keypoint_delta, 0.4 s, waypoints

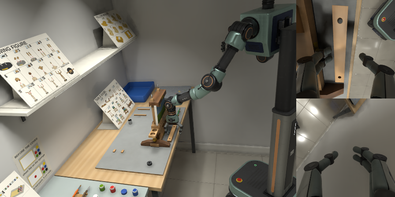R 586 631 2071, -16 89 42, -44 -45 78, 36, tips 0 -27 146, 12 26 146, -12 26 146. L 40 965 1445, 0 100 0, 96 0 -30, 68, tips 0 43 145, 12 -42 147, -12 -42 147. Base. Camera 992, -6 42 90, 99 15 0

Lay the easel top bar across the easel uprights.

R500500500502502497498498504t500500500i500500500m500501500 L500500501474500508528500492t500484500i500516500m500515500 B500500500
